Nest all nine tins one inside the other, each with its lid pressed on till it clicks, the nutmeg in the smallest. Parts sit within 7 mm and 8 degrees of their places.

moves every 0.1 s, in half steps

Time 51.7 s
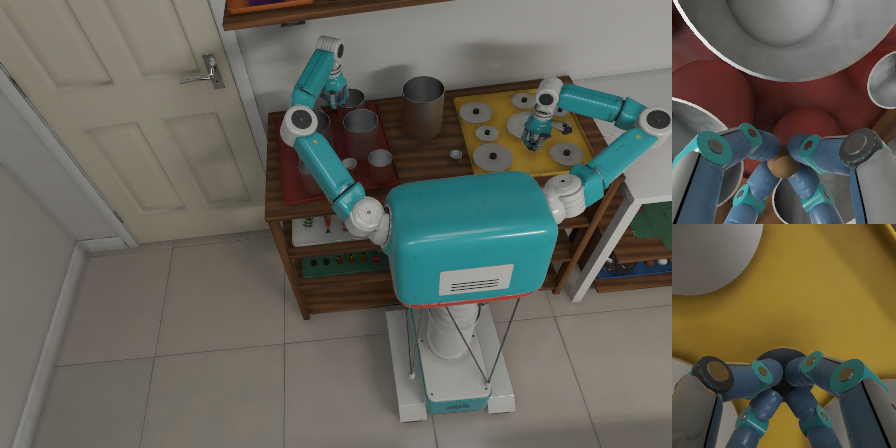C553 R633802544500600500400500495007t500489622i510500622m500510622r489500622e693754503 L473769576497600505401496510012t500512621i513500621m500488621r488500622e449730508

Ri476498484r527499480 L602500467499500498500e521482501
Ri476498484r527499480 L602502467e526484508
Ri476498484r527498480 L602502467497500499500e530488512
Ri476498484r527498480 L601502466e535486514
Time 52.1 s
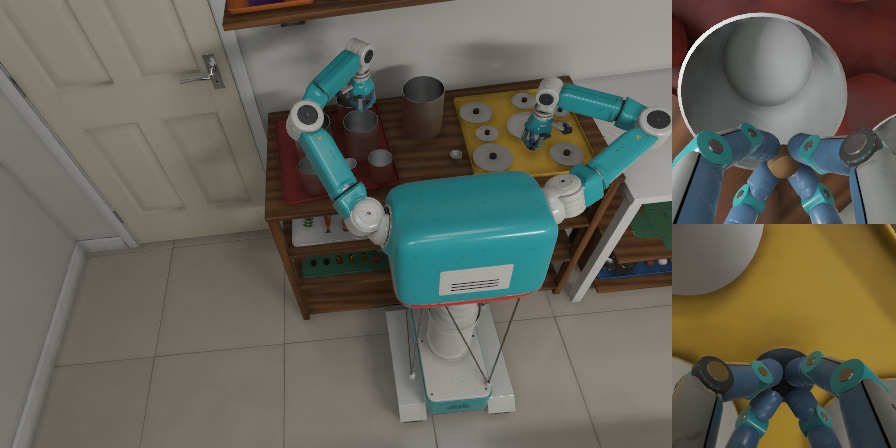C553 R633802544500600500400500495007t500489622i510500622m500510622r489500622e693754503 L495770569497600504401497510012t500512621i513500621m500488621r488500622e455727509

Ri476498484r527498480 L601502466499500498500e540486514
Ri476498484r527498480 L602502467498500496500e544488514
Ri476498484r527498480 L602502467e551490518
Ri476498484r527498480 L602500467e555490518
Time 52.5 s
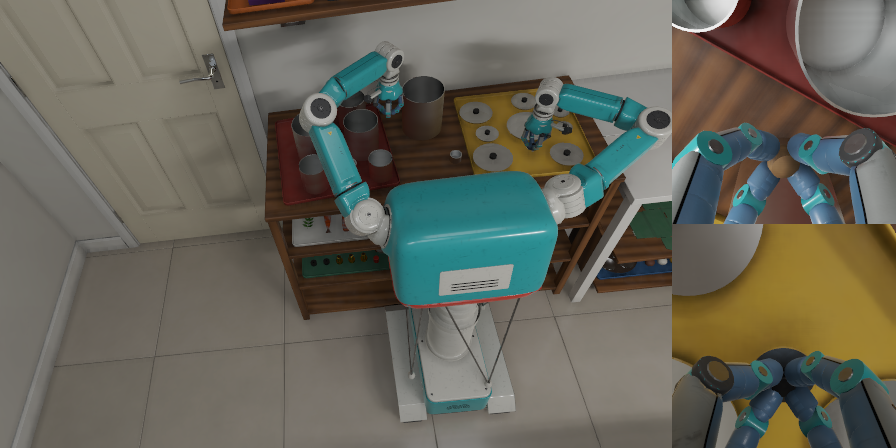C553 R633802544500600500400500495007t500489622i510500622m500510622r489500622e693754503 L517771562499600503401498510012t500512621i513500621m500488621r488500622e464724512

Ri476498484r527498480 L601502466e560488516
Ri476498484r527498480 L601502466497500499500e566490513
Ri476498484r527498480 L602504467e569494514
Ri476498484r527498480 L600512468e570500513
